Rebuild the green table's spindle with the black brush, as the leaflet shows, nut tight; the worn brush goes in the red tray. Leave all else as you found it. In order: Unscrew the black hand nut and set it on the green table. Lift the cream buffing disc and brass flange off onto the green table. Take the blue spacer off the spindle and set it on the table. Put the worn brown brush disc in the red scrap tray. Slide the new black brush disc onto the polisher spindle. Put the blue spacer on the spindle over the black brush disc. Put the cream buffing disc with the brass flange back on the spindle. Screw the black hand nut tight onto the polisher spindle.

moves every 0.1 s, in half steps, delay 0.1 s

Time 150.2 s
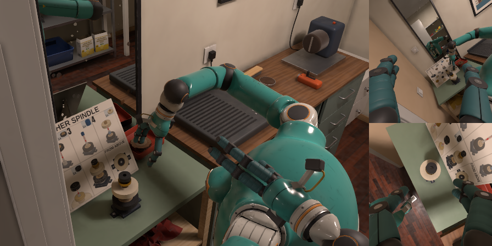C537 R481707492461592494461489591090t500446645i512553647m488553647e546672553 L533618385446502584567561542126t500575645i512426647m488426647e510661309

R502496500
hold
hold
hold
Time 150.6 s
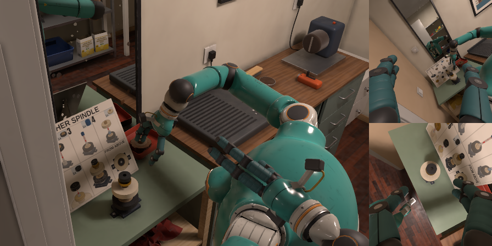C537 R481707492458591493460488591090t500446645i512553647m488553647e548672555 L533619385446502584567561542126t500575645i512426647m488426647e510661309

hold
hold
hold
hold
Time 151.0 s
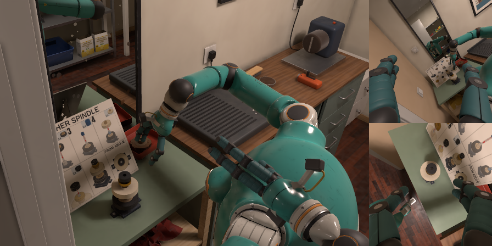C537 R481707492458591493460489591090t500446645i512553647m488553647e548672555 L533619385446502584567561542126t500575645i512426647m488426647e510661309

hold
hold
hold
hold
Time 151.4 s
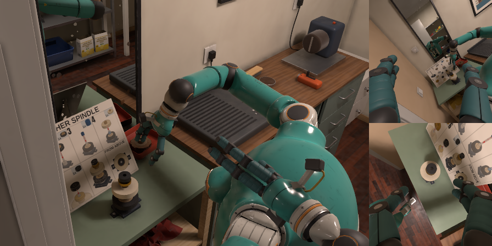C537 R481707492458591493460489591090t500446645i512553647m488553647e548672555 L533619385446502584567561542126t500575645i512426647m488426647e510661309

done
